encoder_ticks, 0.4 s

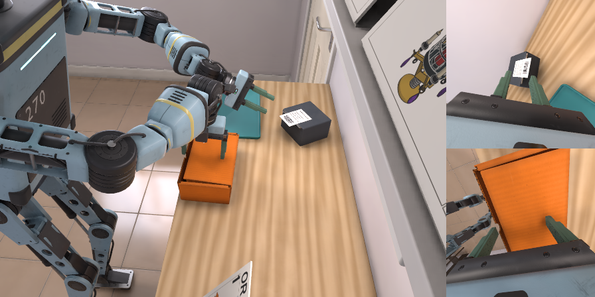R joints 88 2 -84 71 77 -90 -22, 480 40 85, -5 2 -100, 100 -2 -5, 100. L joints 72 45 -78 96 4 -46 3, 653 235 127, 91 -8 -40, -41 -25 -88, 38. Torso joints 499. Base. Camera 613 -734 811, -7 74 -67, 99 10 0
3044,2075,1095,2851,2927,1021,1803,100,2870,2560,1166,3138,2099,1525,2078,38,499,0,0,2048

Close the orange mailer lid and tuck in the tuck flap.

3036,2063,1103,2813,2955,1006,1776,100,2866,2541,1168,3101,2091,1544,2078,36,498,0,0,2048
